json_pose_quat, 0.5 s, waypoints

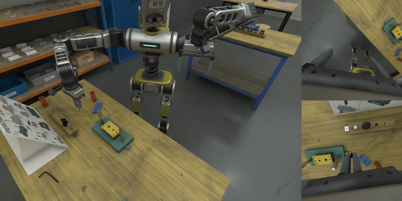R 454 -310 167, 0 0 -100, -41 -91 0, 9. L 354 237 390, 0 0 -100, 0 -100 0, 110. Base. Camera 1007 169 776, -73 -13 -67, -19 98 1
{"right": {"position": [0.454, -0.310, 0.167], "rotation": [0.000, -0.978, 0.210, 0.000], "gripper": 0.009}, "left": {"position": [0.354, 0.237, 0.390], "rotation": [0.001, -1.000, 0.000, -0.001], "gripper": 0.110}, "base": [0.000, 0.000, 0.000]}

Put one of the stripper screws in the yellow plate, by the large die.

{"right": {"position": [0.463, -0.199, 0.190], "rotation": [0.000, -0.998, -0.061, 0.001], "gripper": 0.000}, "left": {"position": [0.354, 0.238, 0.390]}}
